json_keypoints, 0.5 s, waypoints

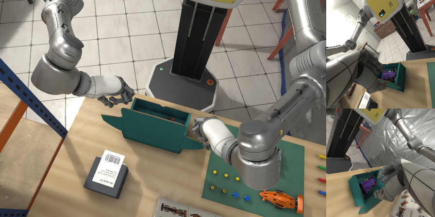R 645 -185 1078, 5 19 -98, -57 81 12, 32, tips 15 26 134, 26 75 135, 7 75 136, -11 43 72. L 685 105 1081, -3 -21 -98, 76 63 -16, 31, tips 15 -27 134, 26 -75 135, 7 -74 135, -11 -43 71. Base. Camera 940 4 1747, -42 -6 -90, -27 96 7
{"right": {"points": [638.6, -207.6, 1195.6, 659.7, -206.5, 1074.6, 629.9, -164.3, 1081.0], "thumb": [14.6, 26.4, 134.4], "index": [25.6, 74.5, 134.9], "middle": [6.7, 74.7, 135.7], "ring": [-10.8, 43.4, 71.5]}, "left": {"points": [689.2, 130.0, 1198.3, 704.7, 121.1, 1076.9, 665.9, 89.1, 1085.0], "thumb": [14.7, -27.1, 133.7], "index": [25.6, -74.5, 135.3], "middle": [6.8, -74.0, 134.8], "ring": [-10.9, -43.3, 71.1]}, "base": [0.0, 0.0, 0.000]}

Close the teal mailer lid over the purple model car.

{"right": {"points": [687.6, -232.1, 1197.2, 703.8, -223.8, 1075.8, 664.8, -191.3, 1083.8], "thumb": [14.5, 25.3, 133.9], "index": [26.3, 74.1, 135.4], "middle": [6.7, 75.0, 135.2], "ring": [-10.8, 43.4, 71.2]}, "left": {"points": [689.2, 130.2, 1198.2, 704.8, 121.0, 1076.9, 665.9, 89.2, 1085.0], "thumb": [14.8, -26.8, 133.8], "index": [25.6, -74.8, 135.3], "middle": [6.8, -74.0, 134.7], "ring": [-11.0, -43.3, 71.5]}, "base": [-0.2, 0.0, 0.000]}
